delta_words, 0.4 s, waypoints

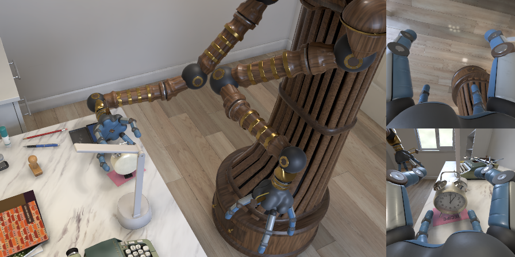R -198 1089 1013, 47 3 -88, -64 71 -31, 156, tips 0 -86 179, 85 0 179, 0 89 179, -91 0 179. L 292 1165 773, -21 96 -17, -97 -19 13, 195, tips 0 110 179, 110 0 179, 0 -110 179, -110 0 179. Camera 1183, 4 69 72, 100 -6 0

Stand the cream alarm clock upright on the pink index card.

R left 33 up 25 away 62 tipaway 0 open 1t500498500i502500500m500498500r503500500 L right 0
